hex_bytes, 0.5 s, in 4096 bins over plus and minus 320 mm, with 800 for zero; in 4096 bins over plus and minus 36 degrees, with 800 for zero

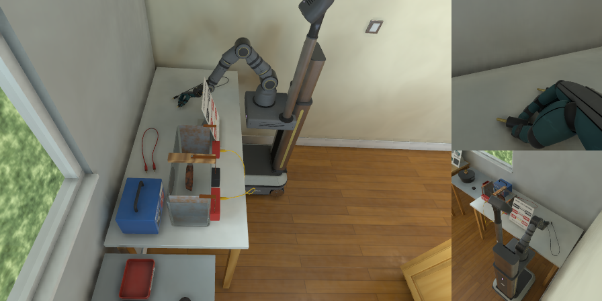R -215 1075 1289, -48 67 -57, -75 2 66, 0, tips 13 31 104, 14 51 105, 6 37 54. Base. Camera 1906, 5 76 65, 100 -7 0

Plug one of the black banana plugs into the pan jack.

8D57996B882A8457AEFFF7FC7D38167F883081D8008077F2800800800
